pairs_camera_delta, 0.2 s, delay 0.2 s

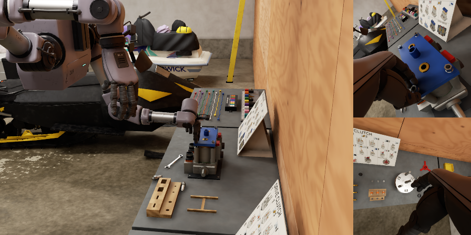R -154 -47 1047, -34 75 57, 63 63 -46, 96, tips 15 -12 123, 26 105 124, 5 106 125, -16 106 122, -40 102 103. L 96 108 1973, 3 95 32, -16 32 -93, 17, tips 15 -31 125, 22 -63 126, 5 -62 125, -11 -40 66, -27 -38 59. Base. Camera 1753, -2 -94 -33

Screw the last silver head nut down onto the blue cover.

R: position x=+0 y=+0 z=+0 rotation rx=+0.1 ry=+0.0 rz=+0.0 thumb thumb_x=+0 thumb_y=+0 thumb_z=+0 | L: position x=+0 y=-2 z=-1 rotation rx=-1.0 ry=-49.8 rz=-17.0 grip=-9 thumb thumb_x=+0 thumb_y=-6 thumb_z=+0 index index_x=-1 index_y=+6 index_z=+0 middle middle_x=+0 middle_y=+5 middle_z=+0 ring ring_x=+0 ring_y=+1 ring_z=-1 little little_x=+0 little_y=+0 little_z=-1 | base forward=+0 left=+0 turn_left=+0.0
